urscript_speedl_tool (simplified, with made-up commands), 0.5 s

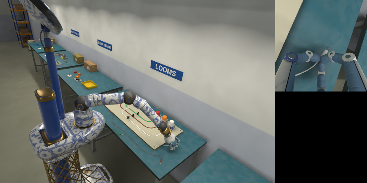R 363 996 996, 53 84 7, 53 -27 -81, 1, tips 0 -10 132, 5 3 130, -8 5 132. Base. Camera 1022, 3 46 89, 100 -6 0

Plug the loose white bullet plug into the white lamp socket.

speedl(in_tool([0.027, -0.024, -0.019, 0.03, 0.05, -0.09]), a=5)
rq_move(255)
set_thumb([0.000, 0.000, 0.000])
set_index([0.000, 0.000, 0.000])
set_middle([0.000, 0.000, 0.000])
set_base([0.000, 0.000, 0.000])
